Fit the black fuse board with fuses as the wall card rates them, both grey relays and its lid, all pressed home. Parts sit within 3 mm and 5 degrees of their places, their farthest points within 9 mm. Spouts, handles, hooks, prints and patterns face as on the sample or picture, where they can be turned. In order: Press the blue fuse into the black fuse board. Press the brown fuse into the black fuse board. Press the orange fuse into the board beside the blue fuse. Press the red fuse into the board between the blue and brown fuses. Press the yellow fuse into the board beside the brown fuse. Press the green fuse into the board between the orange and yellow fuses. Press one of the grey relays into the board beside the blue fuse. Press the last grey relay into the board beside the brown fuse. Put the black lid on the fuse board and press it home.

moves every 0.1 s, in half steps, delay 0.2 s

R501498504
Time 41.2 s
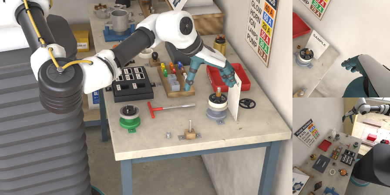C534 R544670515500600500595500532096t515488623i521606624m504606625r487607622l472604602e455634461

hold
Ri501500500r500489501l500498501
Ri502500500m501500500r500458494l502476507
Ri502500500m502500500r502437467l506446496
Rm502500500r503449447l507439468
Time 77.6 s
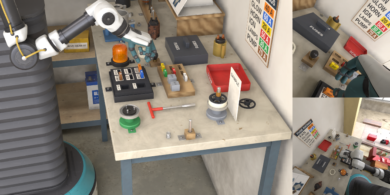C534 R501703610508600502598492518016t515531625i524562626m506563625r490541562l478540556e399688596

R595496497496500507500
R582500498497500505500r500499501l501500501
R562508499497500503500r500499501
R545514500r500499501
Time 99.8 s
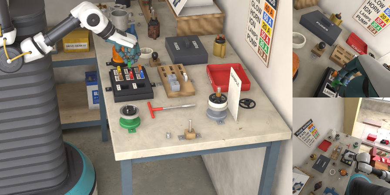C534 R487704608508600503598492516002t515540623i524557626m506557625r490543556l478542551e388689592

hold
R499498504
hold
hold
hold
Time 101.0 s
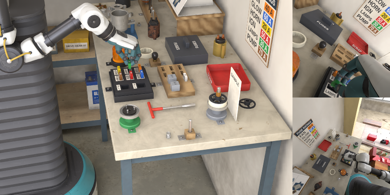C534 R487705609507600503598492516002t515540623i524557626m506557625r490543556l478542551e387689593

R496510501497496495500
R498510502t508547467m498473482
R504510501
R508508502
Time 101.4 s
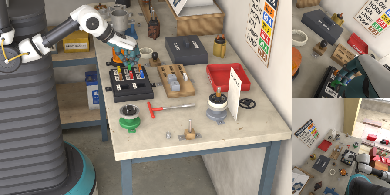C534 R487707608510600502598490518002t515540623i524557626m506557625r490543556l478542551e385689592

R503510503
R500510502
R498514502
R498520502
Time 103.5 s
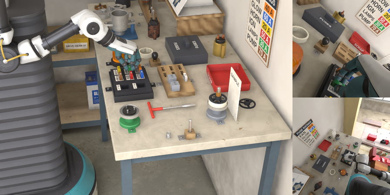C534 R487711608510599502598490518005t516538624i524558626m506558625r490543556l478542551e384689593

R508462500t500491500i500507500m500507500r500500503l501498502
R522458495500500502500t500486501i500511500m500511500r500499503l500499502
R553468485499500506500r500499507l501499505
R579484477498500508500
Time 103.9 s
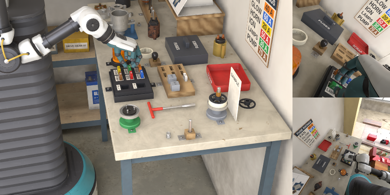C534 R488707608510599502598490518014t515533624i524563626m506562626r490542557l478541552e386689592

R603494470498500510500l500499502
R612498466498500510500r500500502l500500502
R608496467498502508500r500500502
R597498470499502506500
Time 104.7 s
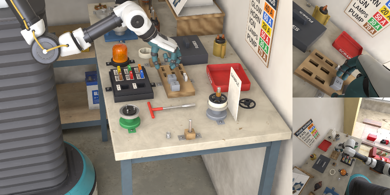C534 R521703597500600500598500518036t515521625i524573626m506572626r490541566l478540558e421679589

R502508500l500499501
hold
hold
hold
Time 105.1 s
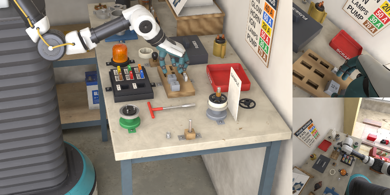C534 R526707596500600501598500518036t515521625i524573626m506572626r490541566l478540559e425677589

R498498502
R498504502
R496514501498500500500
R496522501
R496528501
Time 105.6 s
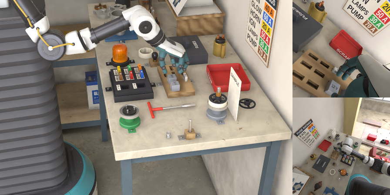C534 R526707596500600500598500518036t515521625i524573626m506572626r490541566l478539559e425677590

R498526502t500505500i500493500m500495500
R498516502
R500506502t500505500m500495500
Rt500504499i499496499m500498499
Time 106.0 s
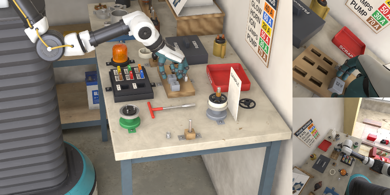C534 R526713596500600500598500518034t515522625i524571626m506572626r490541566l478539559e424678590

Rt501516496i498491497m500493497r500500498l501501498
Rt502526491i498486496m500488495r500500497
R498490502t503529489i498485495m500487495l501501497
R498480502i498484495m499487495r500500497
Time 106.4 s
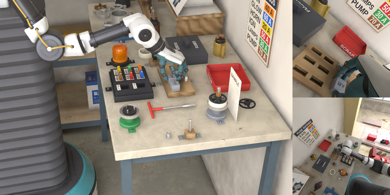C534 R526714596500600500598500518024t515527624i524566625m506567625r490541566l478539559e423678591

R496460501t503526490i498485495r500500497l500500498
R496438501t503523492i498486496m499488496l500500498
R486430497t502520494i499488497m500491497r500500497l500500498
R468440489t502517495i499490497m500492497l500501498
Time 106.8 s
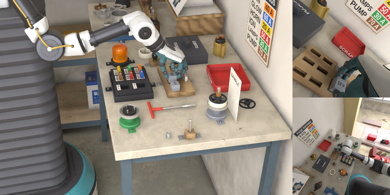C534 R526711596500600500598500517022t515528624i524565625m506566624r490541562l479540556e424678590

R440460476t501513497i499492498m500494498r500501497l500501498
R414480464500500498500t501510498i499494498m500496499r500501497l500501498
R402492460t501508498i499495499m500497499l500501498
R404498462t501508498r500501498
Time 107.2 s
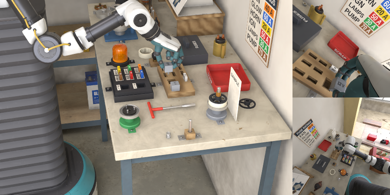C534 R520700593500600500598500517023t515527624i524565626m506566625r490541559l478541553e421678584

R422506472
R446522484t501511497i499494498m499495498r500501499
R471528493t502513497i499493498
R488526499t502514497m500494498
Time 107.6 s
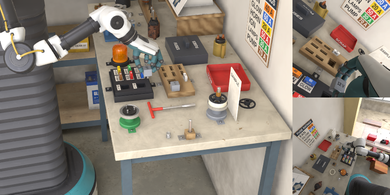C534 R502700586502600500598498517024t515527624i524565626m507566625r490542556l478542551e403675563

R498516500t502517496i499491498m500493498
Rt502517495i499491497
Rt502516496
R500498502500502500500t501513497i499493498m500494498
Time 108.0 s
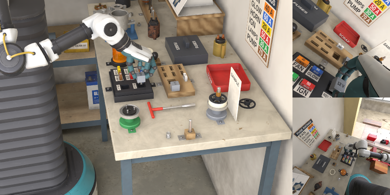C534 R498705585501600500598499517023t515527624i524565626m506566625r490543556l478542551e398674560

Rt501511497m500495498
Rt501511497
Rt501510498i499494499m499496499
R499500504500502498500t501510498
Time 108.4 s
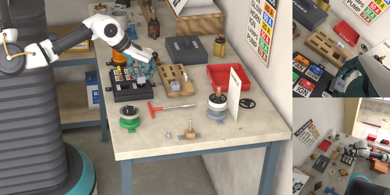C534 R498705584501600500599499517023t515527624i524565625m507566625r490543556l478542551e398674561

R499502504
R497508503500502498500t501509498
R500510502t501514496i499492498m500494498
R500510502t503531488i498484494m500486494r500500502l501499501
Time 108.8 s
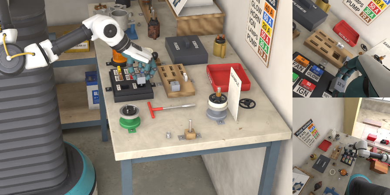C534 R498706585502600500599498516024t515527624i524565626m506566625r490543556l478542551e397675561

R500510502t507547474i496475489m499477488
R500514502t508552468i496471487m499474486r500500501
R500522502t508552468i496470486m500474486r500501499l500501499
R500536500i499467485m503475487
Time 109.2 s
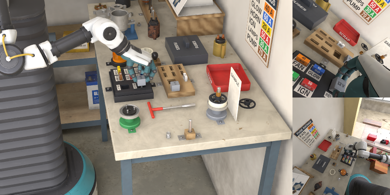C534 R498708585503600500599497515022t515529624i523565625m505565625r490542557l479541552e397676562

R500546500t505550468i498468485
R498546500t505549470i495472487m499476487r499500499
R500538502t506546474i496473489m500477489
R498518502t506545476i497475490m500478490
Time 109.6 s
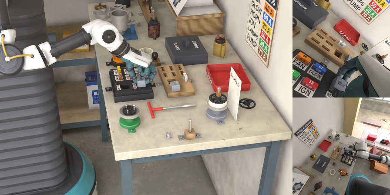C534 R498710585504600500599496515021t516529624i524565625m505565625r490543557l478542551e396677564

R497502503m499479490
R495494503t504544478i491477491m498480490
R497490505t504542480i493478491m496481491
R497488505t504540481
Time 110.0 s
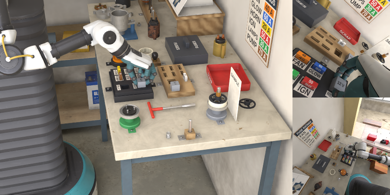C534 R499711584503600500599497515021t517528624i527564625m510564624r489543556l478542551e397677564

Rt505540481
hold
hold
R497492503t502522493i500488496m499489496
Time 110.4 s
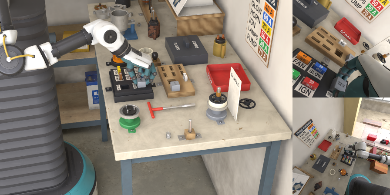C534 R498710585502600500599498515022t516529624i522565626m507565625r489543556l478542551e396677563

R498494502t499500500i500499500m500499500
Rt500498500i500502500m500502500
Rt500497500i499504500m500504500
R498496502t500493499i499508499m500508499r500499502l500499501
R500496502t500494500i500507500r500500504l500500503
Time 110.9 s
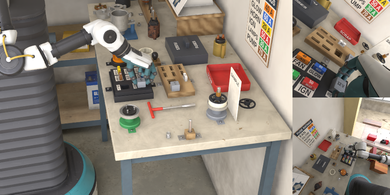C534 R499710584503600500599497515025t515526624i523567626m507567626r489543556l478542551e396677563

R500488502t500496500i501503500m499503500r500499504l500499503
R502476502t500500501i501499500r501497504l501498506
R512464503i501498500r501498504
R528460502m500499500r500498504l500500503
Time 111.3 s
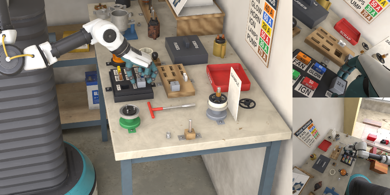C534 R498709584503600500599497515039t515520624i523574626m507574625r490542560l478541553e396676563

R559470501500498502500r500500502l500500502
R584486500r500500502
R598496501499496504500
R600500500r500500502
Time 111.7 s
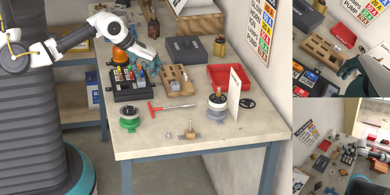C534 R504703584502600500599498516036t515521625i524572626m506573625r490540564l478540558e403675564

R584504500
R562510499
R533514501498500500500
R512514501
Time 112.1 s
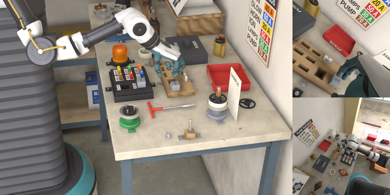C534 R523703584500600500598500517036t515521625i524572626m506572625r490540566l478539559e422675577

R502508500
hold
hold
hold
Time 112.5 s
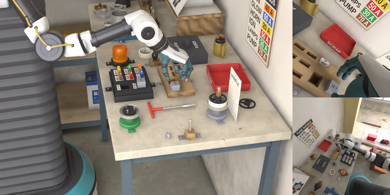C534 R528707584500600500598500518036t515521625i524572626m506572625r490540566l478539559e426674581

hold
hold
R496494501
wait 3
R496508501
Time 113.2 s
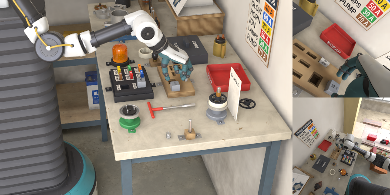C534 R528706584500600500598500518036t515521625i524572626m506572625r490540566l478539559e426674581

R496518501
R495530503
R497530503t500506500i500494500m500495500
R498524502
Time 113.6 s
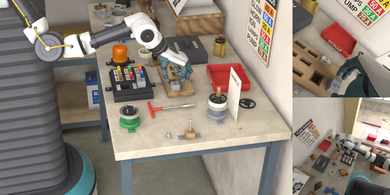C534 R527709584500600500598500517036t515521625i524572626m506572625r490540566l478539559e425674581

R500510500t500506500i500494500m500495500
Rt500504499i500497499m500499500
R498498502t501515496i499493498m500494498r500501498l501500499
Rt502525491i498488496m499490496r500500497l501500497
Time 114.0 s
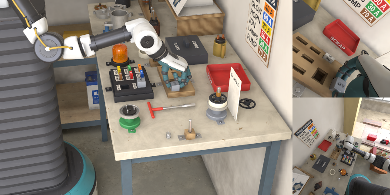C534 R528714584500600500598500518026t516526625i524567626m506567625r490540566l478539559e425675582

R498494502t502526490i498487496m499488495r500500497
R498484502t503526491i498485496m499487495r500500497
R498470502r500500497l500500498
R498448502t502524491r500500497l500501498
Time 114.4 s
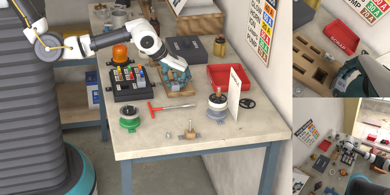C534 R527714584500600500598500518022t515529624i523567625m506567625r490540563l479540556e425675582

R491430502t502522493i499488496m500490496r500500497l501501498
R473434502t502517495i499490497m500492498r500500497l500501498
R447450500t501514496i500491498m500494498l500501498
R417472496500500498500t501512497i499493498m500495498r500501498l500500498
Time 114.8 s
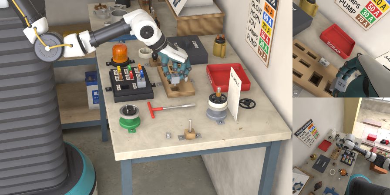C534 R527704584500600500598500517022t515529624i523566625m506566625r491540560l479540554e425674580

R393488495t501511497l500501498
R378496495502502498500t501510497i499494498m500496498
R378496497r499501499
R387498500500502500500t501515496i499492498m500494498
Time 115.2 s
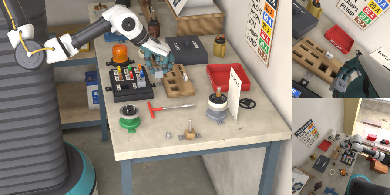C534 R510699583502600499599499517023t515528624i523566625m506566625r491541557l479541551e413674568

R402502501t502521494i499489497m500491497r499501499
R428516502502500500500t503525491i499487496m500489496r500502499
R452528504
R479530503t502523492i498487496m499489496
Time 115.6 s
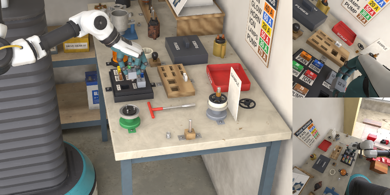C534 R489699582502600499599498516023t515528624i524566625m506567625r490542556l478542551e393663547

R493522503t502521493
R502512502t502520494i498488497m499490497
Rt502518495i499489497m500491497
Rt502517495i499490497m500492497
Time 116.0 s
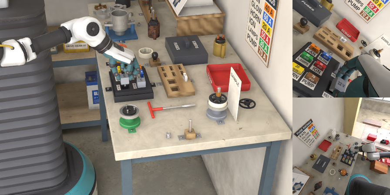C534 R484705582502600501599498516023t515529624i524566625m506566625r490543556l478542551e386660543

Rt502515496i499492498m500493498
Rt502513497i499493498m499494498
Rt502512497m499495498
Rt502511497i499494498
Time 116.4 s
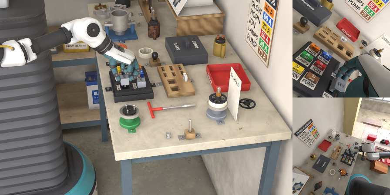C534 R484705582502600501599498516023t515528624i524566625m507566625r490543556l478542551e386661544

R503498503
Rt501512497
Rt501516496i499492498m500494498
Rt501520494i499490497m500492497
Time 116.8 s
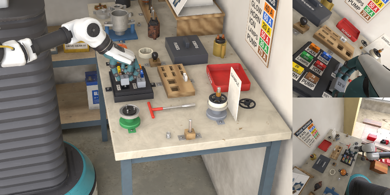C534 R485705582502600501599498516024t516527624i524566625m506566625r490543556l478542551e386661544

Rt502520494
Ri498489497
R500500502t502519494i498490497
R500504502
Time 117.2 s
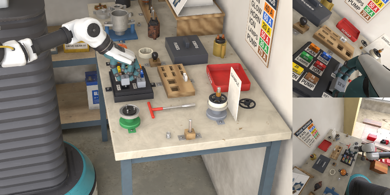C534 R485705582502600501599498516023t516528624i524566625m506566625r490543556l478542551e386661544

R500508502500500502500
R501510504
R501510504t504532487i498483494m499486494r500500501l500500501
R502510502t507547474i497474490m499477489
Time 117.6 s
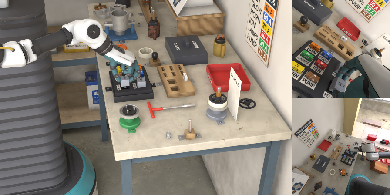C534 R484707582501600501599498516023t516528624i523566625m506566625r490543556l478542551e386662545

R500512502t508551468i496471487m499474486
R500518502t508551468i495471487r500500499
R500530502l500500499
R502544500t509551468
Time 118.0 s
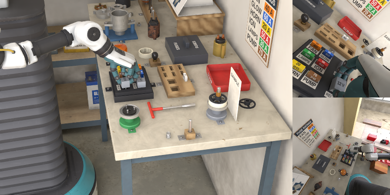C534 R484709582502600501599498516021t515529624i526564625m507566624r490543557l478542552e386665548

R500548498t507551469i497472488m502476488
R499546496
R498528498
R498512498t507550470i495474489m502478489
